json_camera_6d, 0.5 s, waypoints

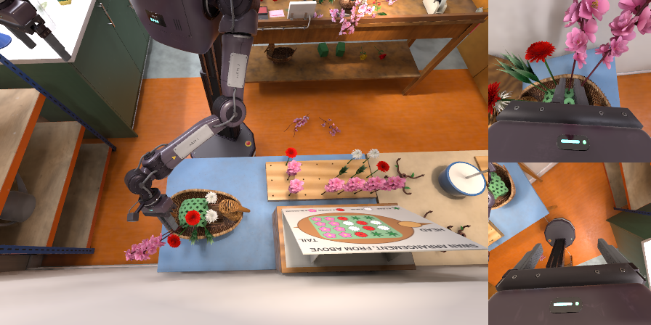R -524 -302 592, 1 38 93, -92 -36 16, 110. L -255 224 786, 33 80 50, -89 8 45, 15. Base. Camera 960, -2 -38 -92
{"right": {"position": [-0.524, -0.302, 0.592], "rotation": [-0.390, 0.854, -0.344, -0.921, -0.357, 0.159], "gripper": 0.110}, "left": {"position": [-0.255, 0.224, 0.786], "rotation": [-0.320, 0.596, -0.737, -0.889, 0.081, 0.451], "gripper": 0.015}, "base": [0.000, 0.000, 0.000]}

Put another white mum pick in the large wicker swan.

{"right": {"position": [-0.523, -0.303, 0.592], "rotation": [-0.391, 0.854, -0.345, -0.921, -0.357, 0.158], "gripper": 0.110}, "left": {"position": [-0.255, 0.157, 0.785], "rotation": [-0.244, 0.467, -0.850, -0.969, -0.073, 0.238], "gripper": 0.024}, "base": [0.000, 0.000, 0.000]}
